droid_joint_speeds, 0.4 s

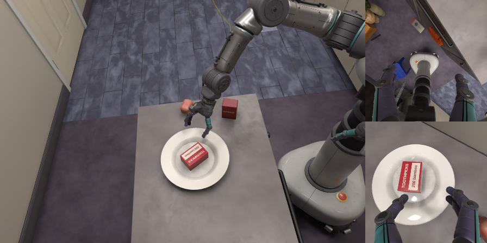R joints 131 43 1 83 -30 -12 79, 440 -387 827, 57 -3 -82, -5 -100 0, 56, tips 0 -33 96, 8 35 97, -8 35 97. L joints 124 9 73 84 125 85 -22, 326 -1 960, 0 0 -100, 0 -100 0, 83, tips 0 50 96, 8 -49 97, -8 -49 97. Torso joints 228. Camera 758 -51 1524, -37 -45 -81, -66 74 -11

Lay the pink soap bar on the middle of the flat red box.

[0.68, 1.08, 0.00, -0.27, -0.34, -0.88, -1.20, 0.37, 0.000, 0.003, 0.000, 0.000, -0.004, 0.000, 0.000, -0.002, 0.000, 0.00, 0.00, 0.00, 0.00, 0.00, 0.00, 0.00, 0.00, 0.000, 0.000, 0.000, 0.000, 0.000, 0.000, 0.000, 0.000, 0.000, 0.000]
